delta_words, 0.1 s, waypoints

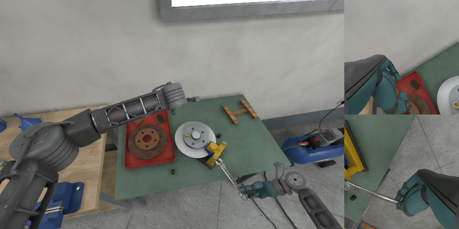R 327 744 120, -99 12 -10, 12 99 1, 0, tips 15 41 123, 24 54 125, 6 55 125, -10 43 56. L -4 510 430, 0 100 3, 23 3 -97, 14, tips 17 -26 107, 17 -68 108, 6 -43 74, -10 -41 66. Base. Camera 860, 0 79 61, 100 0 0

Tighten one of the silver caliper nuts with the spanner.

R left 6 down 3 away 7 tipaway 0t506539475i493474486m499481488r500500500 L right 0 tipaway 0 open 1t500500500i500500500m500500500r500500500 B500501500
